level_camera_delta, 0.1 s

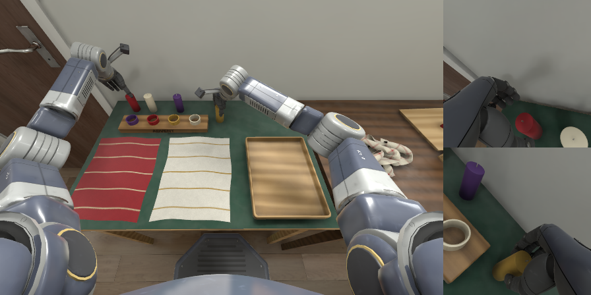R -10 495 541, 0 100 0, -28 0 96, 28, tips 15 24 124, 21 67 126, 4 67 125, -12 61 122, -28 89 109. L -411 446 612, 16 98 13, 65 -1 -76, 66, tips 15 -6 125, 21 -87 126, 4 -87 125, -12 -88 122, -28 -89 109. Base. Head 0 55. Camera 557, 0 82 57, 100 0 0

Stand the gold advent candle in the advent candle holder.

R498482500500498500485t502525493i499483495m500492497r500499500l500498500 L500500500500500500501t500500500i500500500m500500500r500500500l500500499 B500500500
